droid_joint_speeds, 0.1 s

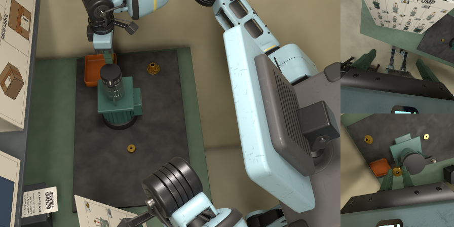R joints -6 120 39 80 -66 93 23, 504 -505 264, 0 0 -100, 22 98 0, 24. L joints 161 23 -86 78 127 -116 65, 443 121 459, 0 0 -100, 0 -100 0, 110. Torso joints 374. Base. Camera 488 421 1337, -9 -54 -84, -98 22 -4

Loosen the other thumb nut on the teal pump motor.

[-0.07, -0.05, 0.13, 0.00, -0.07, 0.05, -2.26, 0.86, 0.00, -0.01, 0.00, 0.00, 0.00, 0.00, 0.00, 0.00, 0.001, 0.000, 0.000, 0.00]
